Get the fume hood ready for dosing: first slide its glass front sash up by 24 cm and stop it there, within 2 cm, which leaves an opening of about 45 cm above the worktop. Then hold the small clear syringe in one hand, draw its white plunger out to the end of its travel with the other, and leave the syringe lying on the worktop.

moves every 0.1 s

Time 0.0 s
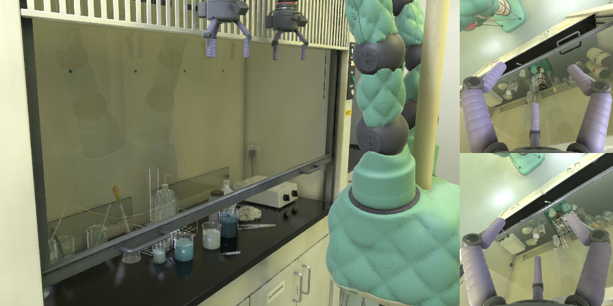C512 R541501601500600500443500418102e628455597 L494501532500600500443500418102e561454477

R502499500 L502498500
R507499497
R514500493500500500460
R524508498502499502460
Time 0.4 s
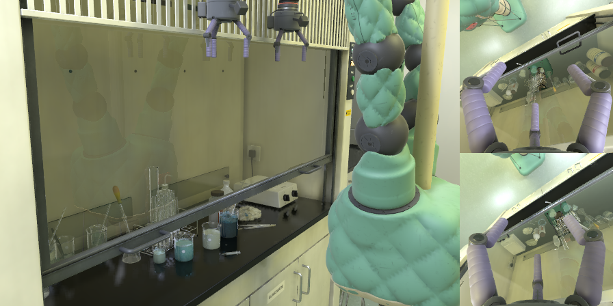C512 R543501600500600500443500418088e629455597 L494501532500600500443500418102e561454477

R533520508505497505460
R536532524508496507466
R535541536510495508500
R532545544511494509500
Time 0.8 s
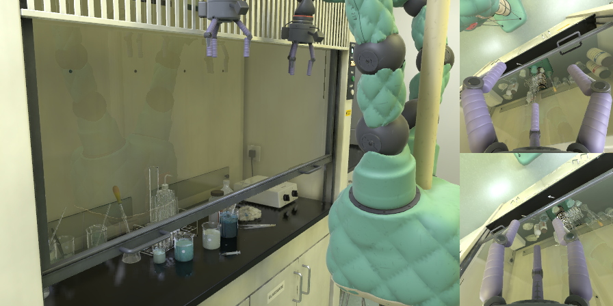C512 R552510605494600507446502416062e643455597 L494501532500600500443500418102e561454477

R529547546511494509500
R528547547511494510500
R528546547511494510500 L501499499
R529546547512494510500
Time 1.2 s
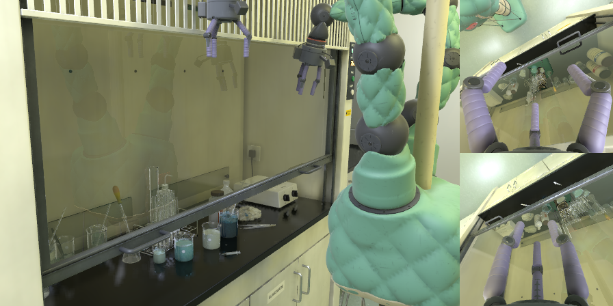C512 R562527622482597519452508413046e658458596 L494501532500600500443500418102e560454477

R529546547512494509500
R529546547512494509500
R528546547512494509500
R528546547512494510500
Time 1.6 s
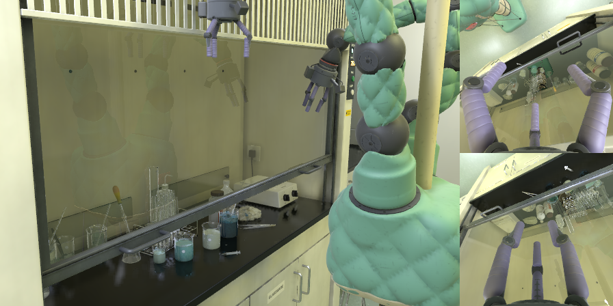C512 R571542637471591529457514411046e666460590 L494501532500600500443500418102e560454477

R528546547512494510500
R528546547512494510500
R529546547512495510500
R529546547512495509500
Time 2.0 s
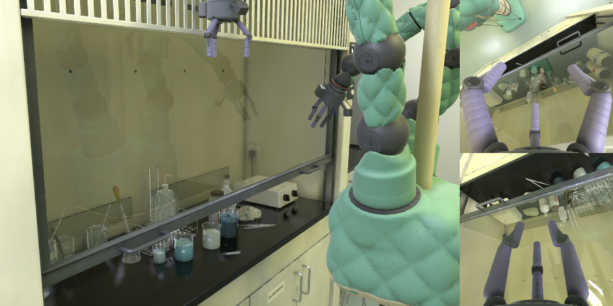C512 R579557652459583537461520410046e665460586 L494501532500600500443500418102e560454477

R529545547512495509500
R529545548512495509500
R530545549512495510500
R531546549512495510500
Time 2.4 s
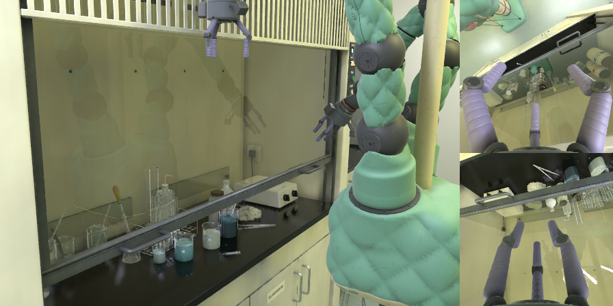C512 R587572666448574544464528411046e655458596 L494501532500600500443500418102e560454477

R531546549512495510500
R531546548512495510500
R530546548511495510500
R529546548511495509500
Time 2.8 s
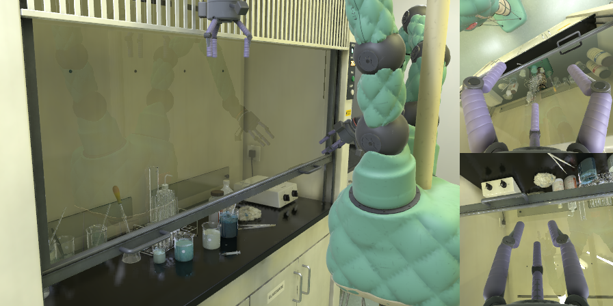C512 R596587681438562548466534412046e652468617 L494501532500600500443500418102e561454477

R529547548512495509500
R529547547512495509500
R528546545512495509500
R525540540510495508500
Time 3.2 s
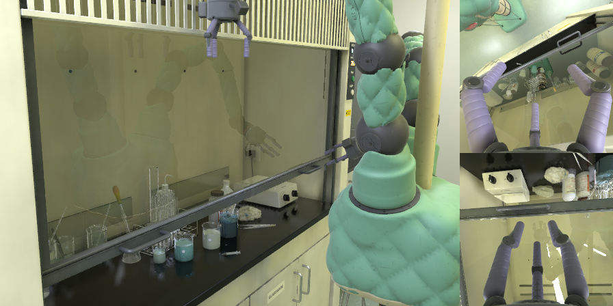C512 R605602696429549551468542415046e656487636 L494501533500600500443500418102e561454477

R520532531508496507500
R514521520
R508511510
hold
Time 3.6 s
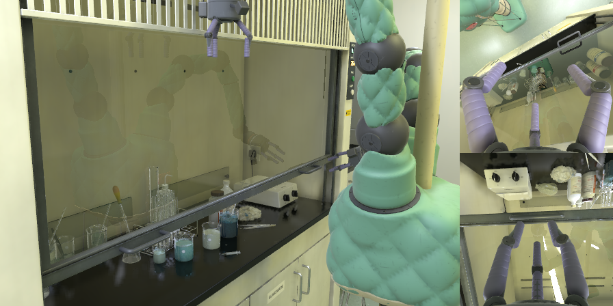C512 R609609703425542551468545416046e660500645 L495501533500600500443500418102e561454477

R501500500501500500500
hold
hold
R495501503
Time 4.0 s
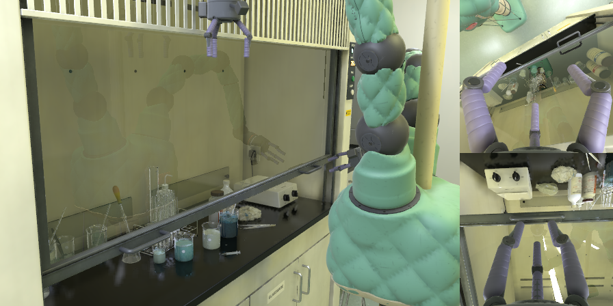C512 R609609703425542551468545417046e661500645 L494501533500600500443500418102e561454477

R488505507
R476511513
R468516518500501500500
R466517520
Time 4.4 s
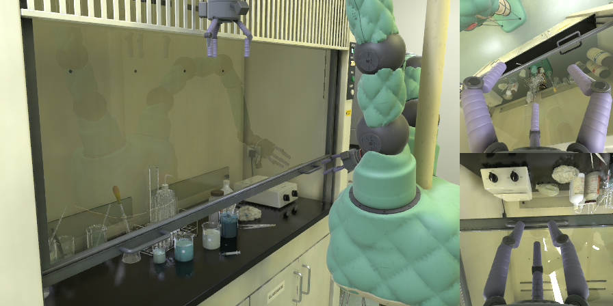C512 R602613708425542551468545417046e657504648 L494501533500600500443500418102e561454477

R469515519
R475511515
R480507511
R488504506
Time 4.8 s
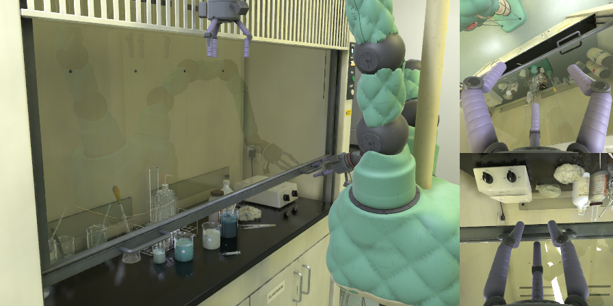C512 R594618713426542552468545417046e652510652 L494501533500600500443500418102e561454477

hold
R498499500
R500498499501500500460
R500498499501500500460
R500498499500500500460
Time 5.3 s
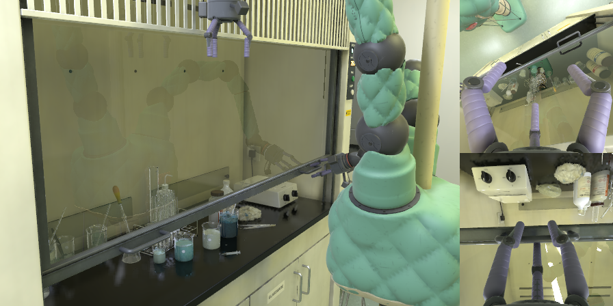C512 R593618714426542552468545417046e651511653 L495501533500600500443500418102e561454477

R500498499500500500500
hold
R501498499500500500460
R501498498500500500472
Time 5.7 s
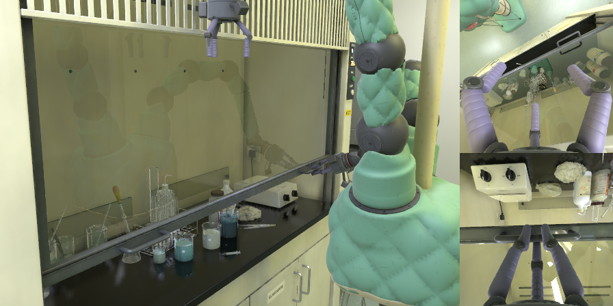C512 R593618714425542552468546417020e650511653 L494501533500600500443500418102e561454477

hold
R502500498
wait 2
R502495498
R502489498
R502477498
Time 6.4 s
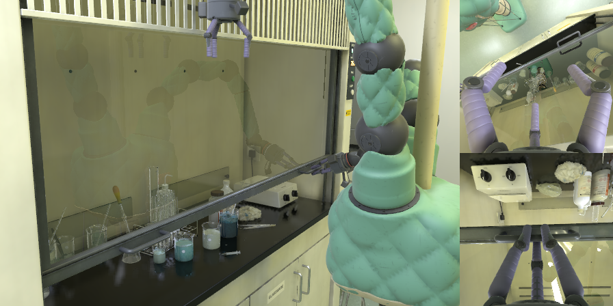C512 R593618714426542552468546417020e650510652 L494501533500600500443500418102e561454477

R502462498
R502443498
R502428498
R503416497
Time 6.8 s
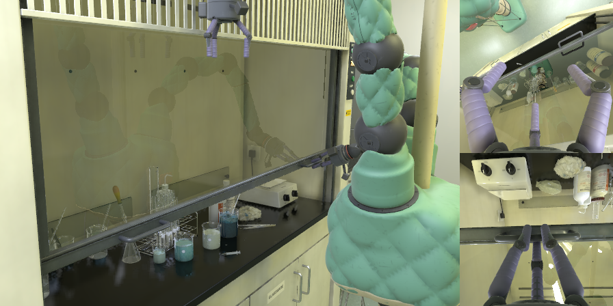C512 R593607714427544551468545416020e651500648 L494501533500600500443500418102e561454476

R503417497
R503422497
R503428497
R503431497
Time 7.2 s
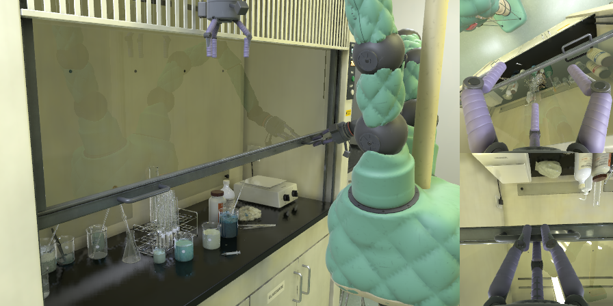C512 R593583714426543552468545417020e651483637 L494501533500600500443500418102e561454476

R503432497
R502437497
R503442497
R503454497
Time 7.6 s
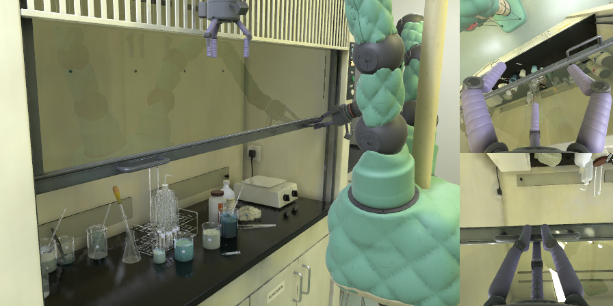C512 R593565714426543551468545416020e652472626 L494501533500600500443500418102e561454476

R503467497
R503481497
R502494498501500501526
hold
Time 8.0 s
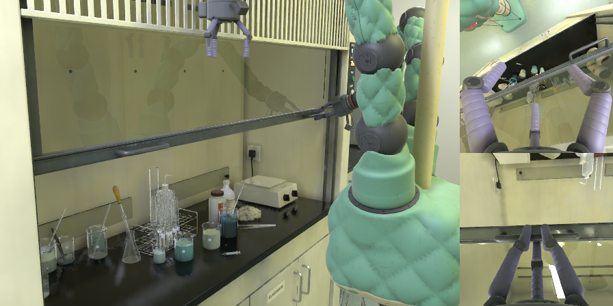C512 R593557714426543552468545417020e653468623 L494501533500600500443500418102e561454476

hold
hold
hold
hold
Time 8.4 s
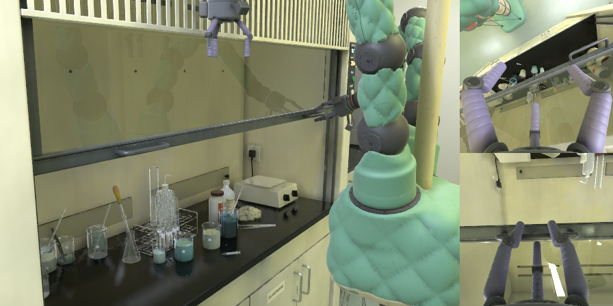C512 R593557714425542552468546417046e653469623 L495501532500600500443500418102e561454477

hold
hold
hold
hold
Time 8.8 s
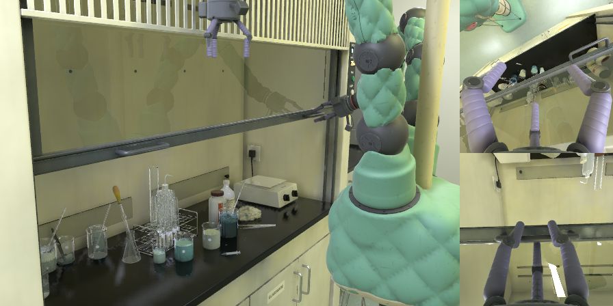C512 R593558714425542552468546417046e653469623 L494501533500600500443500418102e561454477

hold
R500498498
R500497497
hold
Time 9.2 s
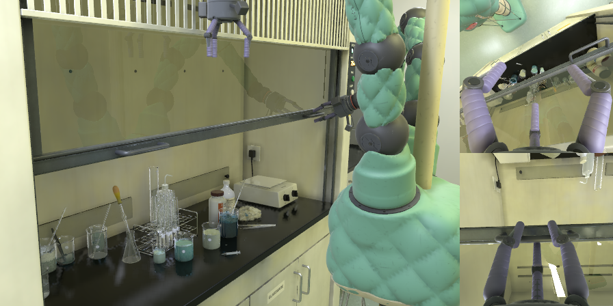C512 R593558714425542552468546417046e653469623 L494501533500600500443500418102e561454477

hold
hold
hold
R508494494 L509501494
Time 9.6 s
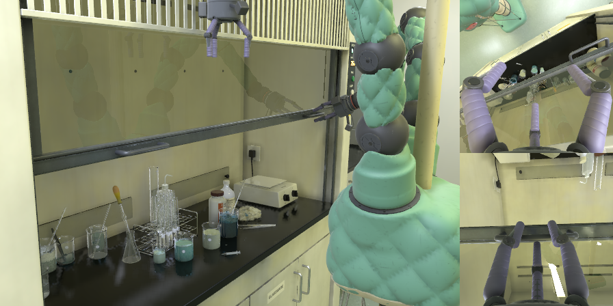C512 R593557714425542552468546417046e653469623 L494501533500600500443500418102e561454477

R516490487500500500486 L517505491501500500460
R524489473500499501500 L523521495502501500460
R526494460499498502500 L523539504504502499460
R512511453498496504500 L519555515505502499500
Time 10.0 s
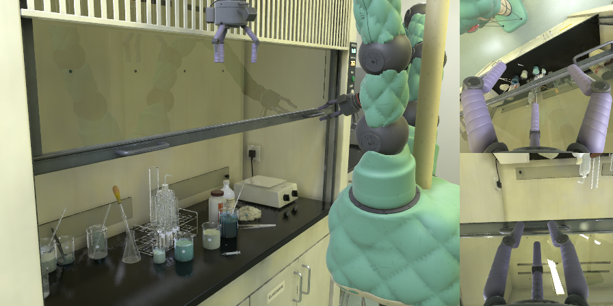C512 R599555707425541551468545417046e655466617 L500506532500600502442501418102e565454473

R494529452498494506500 L513564524506502499500
R478543453497492507500 L510567528507502499460
R472549454497492507500 L509568531507502498462
R471549454497491507500 L510567530507503499500
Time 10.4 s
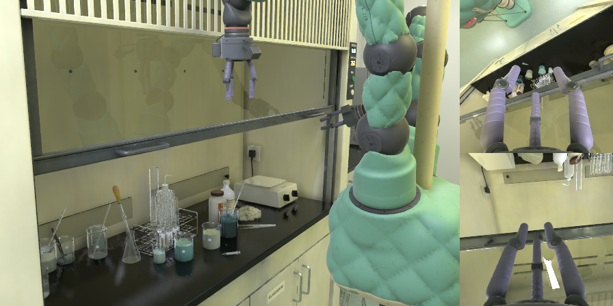C512 R595566693419538545471541413032e655469620 L504527540502600508441508420062e564455474

R471550452497492507500 L511567529507503499500
R471549453498492508500 L511567528507503499500
R471550453498492508500 L510568528507502499500
R470550454498492508500 L509568529507502499500
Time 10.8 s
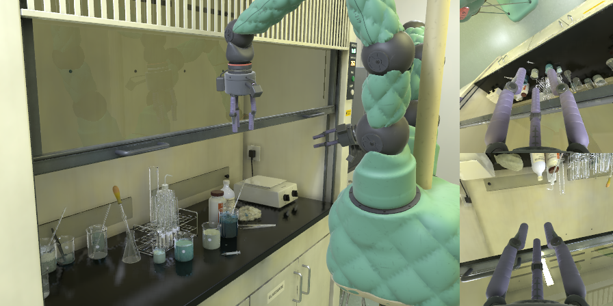C512 R587581680413533537475537410032e653481631 L507546548504599514439513422042e558456479

R470550454497492507500 L509568530507502499500
R471550453497492507500 L509568530507503499500
R471550453497492507500 L509567529507503499500
R471550452497492507500 L509567529507502499500
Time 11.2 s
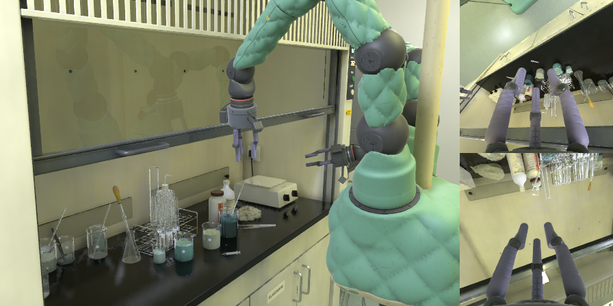C512 R576599665407525527481532407032e649498643 L510571560506597521437520425042e548461489

R471550453497492507500 L509567529507502499500
R471550453497492507500 L509568530507502499500
R471550453498492508500 L509568530507503500500
R471549453498492508500 L507567531506503500500
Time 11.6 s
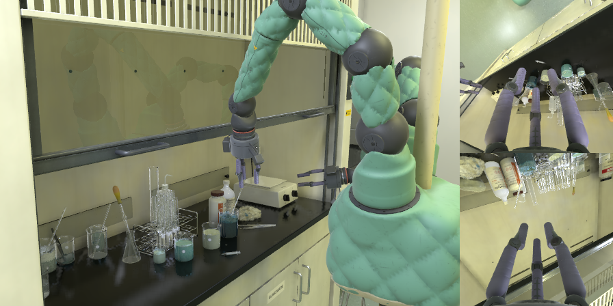C512 R566615650403518518487528405032e643519651 L512593569508596528435527429042e536469501

R471549453497492508500 L505566533505503501500
R471549453497492507500 L501565536504502502500
R471550453497492507500 L499564538502502503500
R471550453498492507500 L495562540500503504500
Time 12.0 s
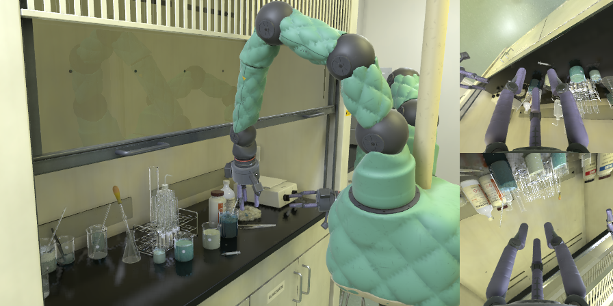C512 R557631636401510509493524403032e634543653 L514614580508595532433529432042e525483515

R472550453498492507500 L492560543498503505500
R472549453497492507500 L488558545497503507500
R473547456497493506500 L486556547495503508500
R478539462498494505500 L482553549493502509500
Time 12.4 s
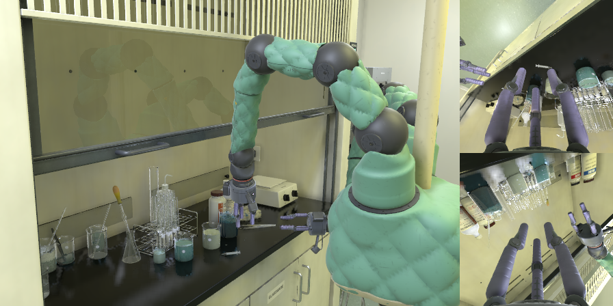C512 R547648622400502500500521402032e625565649 L511633594504596528429523433042e521501531

R483529471499495504500 L480551550492502510500
R490517482 L477549551491502511500
L478546549491503511500
L481538541492502510500
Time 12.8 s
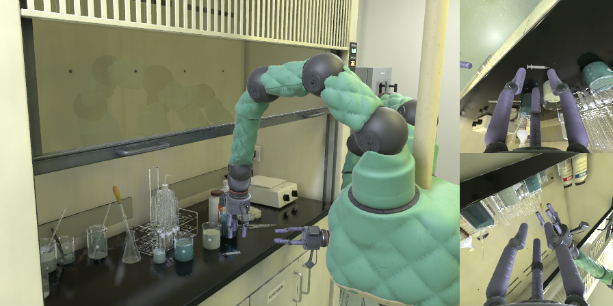C512 R543655615400498496504520402032e620575645 L505649610496598519426509434042e524520547

L485528532494502508500
L490516519
hold
L497501503500500502500
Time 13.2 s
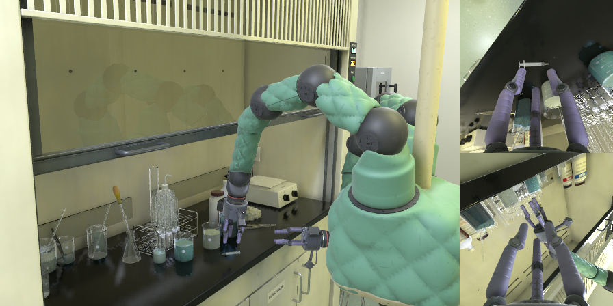C512 R543656615400499496504520402032e620575645 L501657618490599514424501435042e526531555

hold
hold
hold
hold
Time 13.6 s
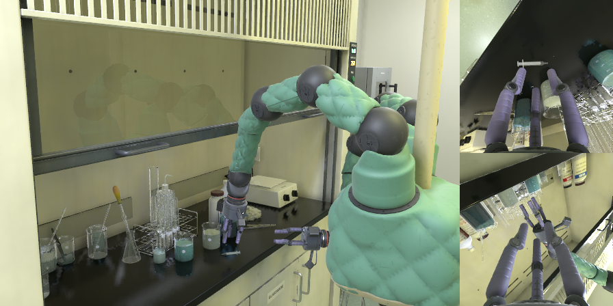C512 R543656615400499496504520402032e620575645 L501657619489598514424500435042e526531556

L500498498
L500497497
L500496497
hold
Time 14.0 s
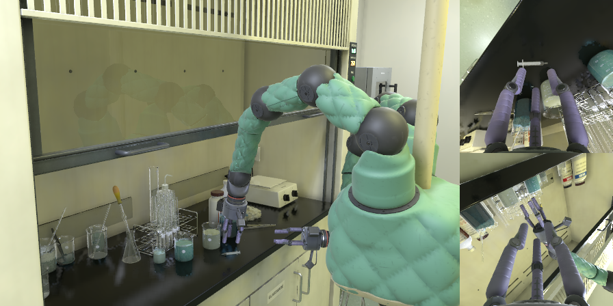C512 R543656615400499496504520402032e620575645 L500657619489598514424500435042e526531555

hold
hold
L500504499499500498500
L500510499498500497500
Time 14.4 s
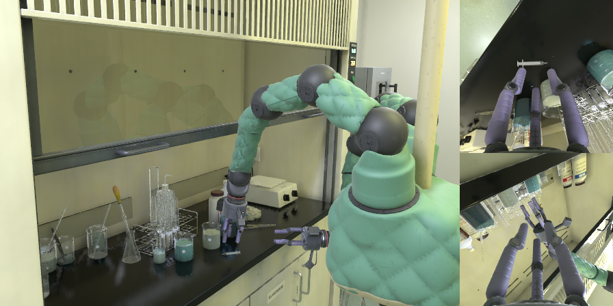C512 R543656615400499496504520402032e620575645 L500657619489598513424500435042e526531555

L500520499496500494500
L500527499495500492500
L500528499495500492500
L500525499
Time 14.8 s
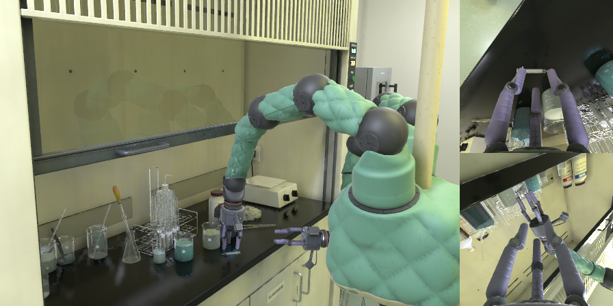C512 R543656615400499496504520402032e620575645 L500665619496600508424503435042e524539558

L500520499
L501515499500500499484
L501510499
L500506499
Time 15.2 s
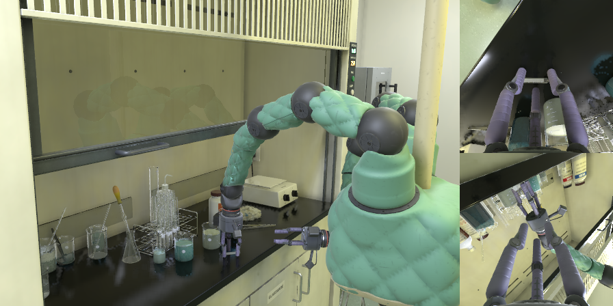C512 R543656615400499496504520402032e620575645 L500671619499600507424504435040e524545559

hold
hold
hold
L501500499500500500490
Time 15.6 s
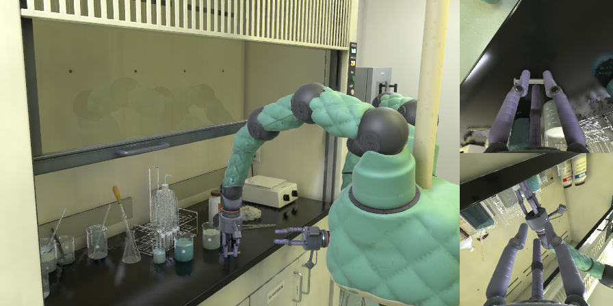C512 R543656615400499496504520402032e620575645 L500671619499600507425504435027e524546559

L501500499500500500490
L501500499500500500480
hold
hold
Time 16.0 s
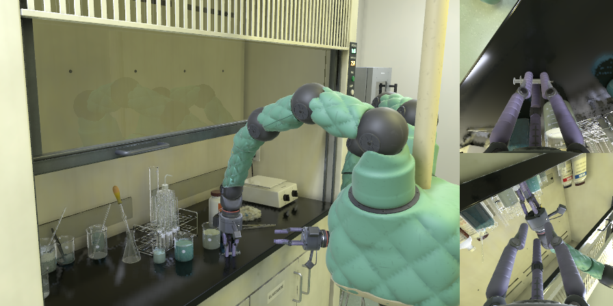C512 R543656615400499496504520402032e620575645 L500671619499600507425503434015e524546559

hold
hold
hold
L502495497
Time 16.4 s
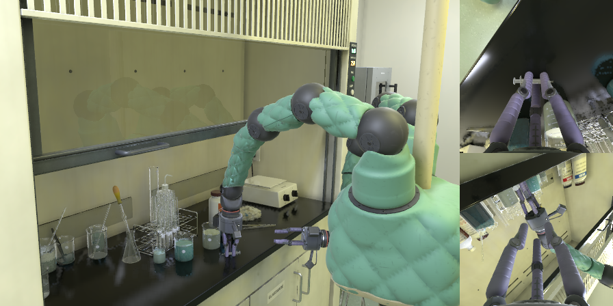C512 R543656615400499496504520402032e620575645 L500671619499600507425503434015e524546559

R499499499 L504488496
R493499500501498500500 L508477493502499501500
R484499501504495500500 L512466490504499502500
R469499503507491500500 L518462486506499503500
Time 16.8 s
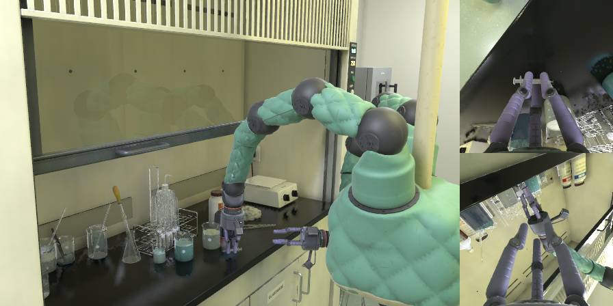C512 R541656615400499494505521402032e619575645 L502666618498600508425504434015e524540558

R458500504510489500500 L521462484508500504500
R457500505510489500500 L520470485508500504500
R465499504508491500500 L516478487507500503500
R479499502505494500500 L510487492
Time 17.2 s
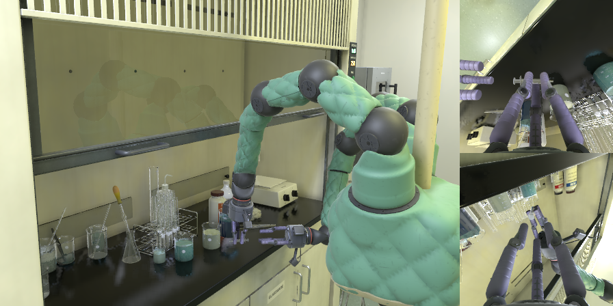C512 R528656617402499483516530406032e608573644 L508656613493598517425506434015e526526552

hold
hold
R499499499
hold
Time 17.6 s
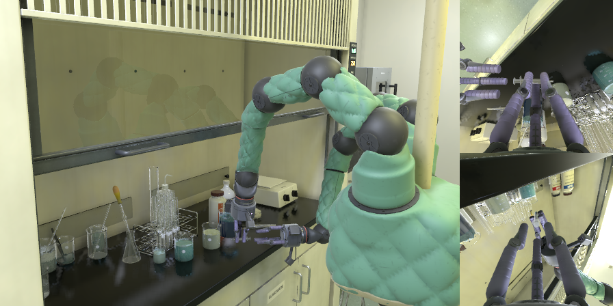C512 R526656617402500480519532407032e606573643 L509655613493598518425507434015e527525550

hold
R497499498
R493499497
R487500496
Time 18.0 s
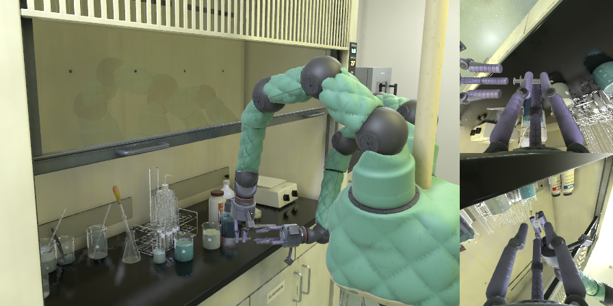C512 R525656617402500480519532407032e606573643 L509655613493598518425507434015e527525550

R484500495
R484500495
R487499496
R492498497 L501498498
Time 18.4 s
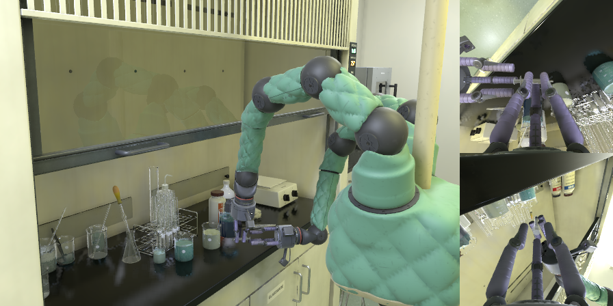C512 R520657616402500480519532407032e602573641 L509655613493598518425507434015e527525550

hold
hold
R500498499500501500468
hold
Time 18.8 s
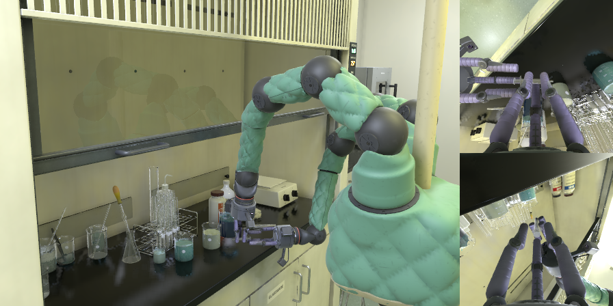C512 R519657616402500480519532407032e601573641 L509655612493598518425507434015e527525550

hold
hold
hold
hold
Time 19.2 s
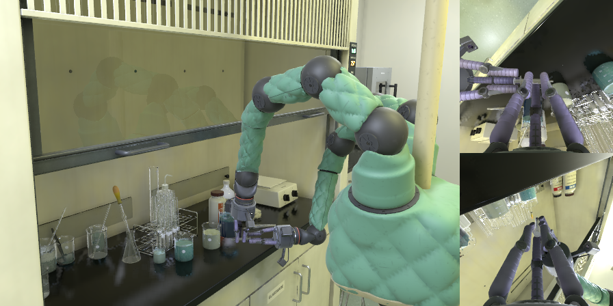C512 R519657616402500481518532407012e601573641 L509655612493598518425507434015e527525550

hold
hold
hold
hold
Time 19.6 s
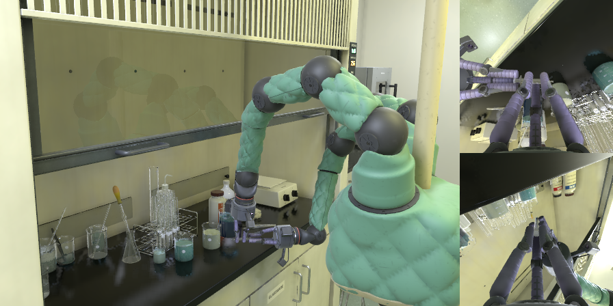C512 R519657616402500481518532407011e601573641 L509655612493598518425507434015e527525550

R503499499
R506499500
R511499501
R516498502
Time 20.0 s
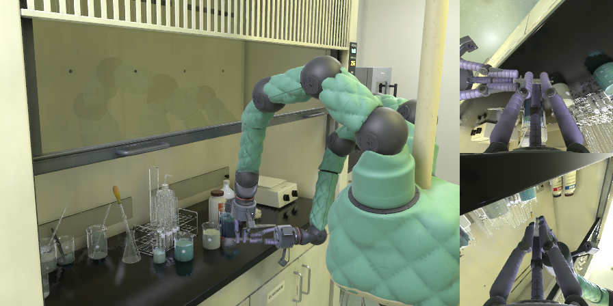C512 R520657616402500481518532407011e601573641 L509655612493598518425507434015e527525550

R520498503
R521498504
R522498504
R521498503
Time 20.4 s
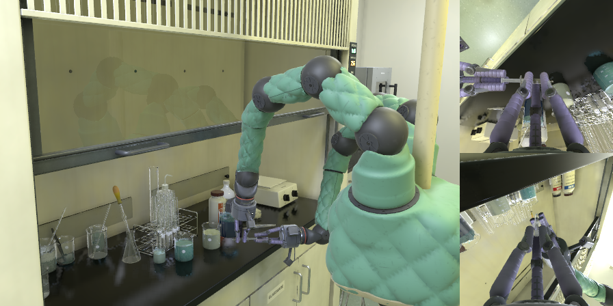C512 R525657617402500481518532407011e606573643 L509655612493598518425507434015e527525550

R518498503
R514498502
R510498501
hold
